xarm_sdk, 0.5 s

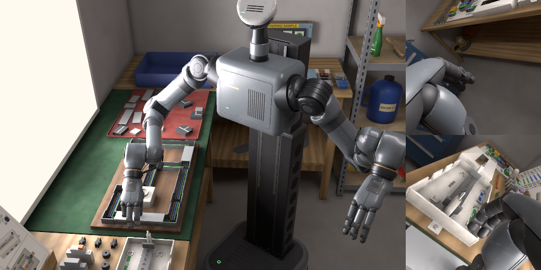R 571 -123 865, 13 9 -99, 80 57 16, 53, tips 17 11 123, 27 81 125, 6 81 125, -13 40 66. L 295 504 1025, 0 0 -100, -100 0 0, 96, tips 17 13 122, 29 -106 123, 6 -107 125, -18 -107 121. Base. Camera 1174 721 1839, -63 -56 -54, -64 76 -4
right.set_servo_cartesian([571.0, -123.4, 865.0, 170.7, 0.3, 125.5])
right.set_gripper_position(472)
right.move_thumb(17.0, 11.4, 123.2)
right.move_index(26.7, 81.4, 125.0)
right.move_middle(5.6, 81.1, 124.6)
right.move_ring(-13.1, 40.4, 66.2)
left.set_servo_cartesian([295.4, 503.9, 1025.0, 180.0, 0.2, -90.2])
left.set_gripper_position(850)
left.move_thumb(16.9, 12.7, 122.0)
left.move_index(29.1, -106.0, 123.5)
left.move_middle(5.6, -106.9, 124.6)
left.move_ring(-18.0, -107.0, 121.0)
base.move(0.0, 0.0, 0.0)

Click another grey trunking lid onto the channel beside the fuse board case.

right.set_servo_cartesian([570.6, -124.3, 847.3, 171.1, 0.2, 125.5])
right.set_gripper_position(461)
right.move_thumb(17.3, 13.1, 123.9)
right.move_index(26.4, 81.4, 125.0)
right.move_middle(5.6, 82.0, 124.5)
right.move_ring(-13.3, 40.7, 66.1)
left.set_servo_cartesian([297.2, 503.7, 1024.2, 179.8, 0.2, -90.2])
base.move(-0.1, 0.0, 0.0)
